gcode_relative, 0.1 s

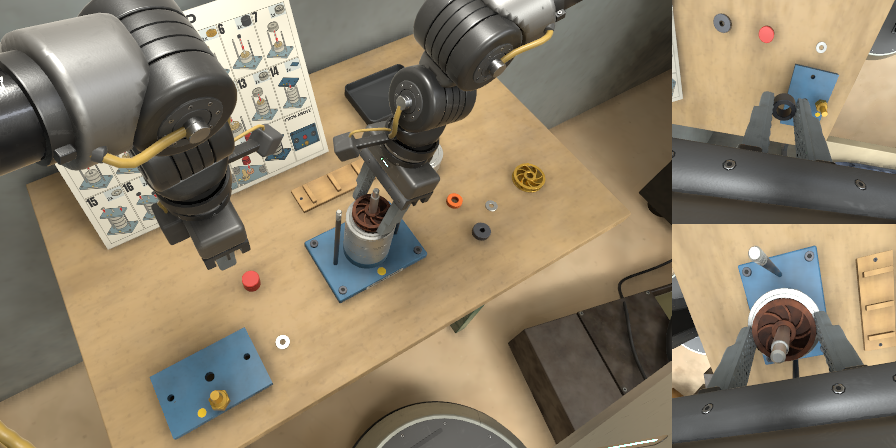R 480 -1 137, 0 26 -97, 100 0 0, 57. L 480 220 224, 0 0 -100, -100 0 0, 21. Camera 200 243 739, 41 -27 -87, -50 -87 3

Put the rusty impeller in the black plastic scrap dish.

T1 G91 G1 X-0.9 Y0.0 Z12.4 A0.0 B0.0 C0.0 S45.7
T2 G91 G1 X0.0 Y0.0 Z0.0 A0.0 B0.0 C0.0 S9.5
